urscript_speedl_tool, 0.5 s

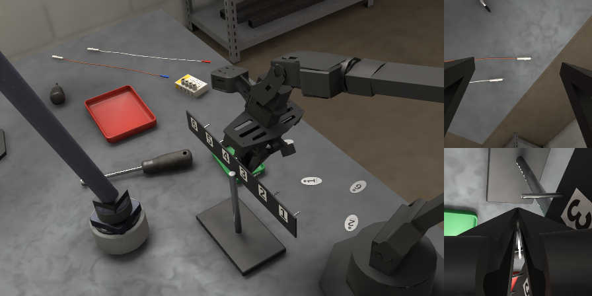R -14 628 671, -33 94 6, -67 -18 -72, 0. L -519 531 1233, -8 100 -2, -89 -6 44, 66. Camera 779, -6 66 75, 100 9 0

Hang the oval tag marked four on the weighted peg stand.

speedl(in_tool([-0.002, 0.001, 0.001, 0.01, 0.00, 0.00]), a=5) # right
rq_move(223) # right
speedl(in_tool([0.000, 0.000, 0.000, 0.00, 0.00, 0.00]), a=5) # left
rq_move(0) # left
